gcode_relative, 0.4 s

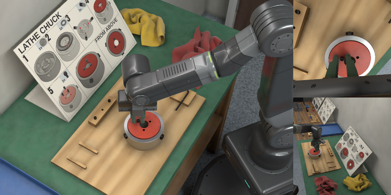R 466 -181 82, 0 0 -100, -94 35 0, 16. Camera 715 489 1147, -23 -55 -80, -92 39 -1

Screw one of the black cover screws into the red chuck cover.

G91 G1 X-0.4 Y0.7 Z-0.3 A-0.1 B0.5 C51.1 S15.7
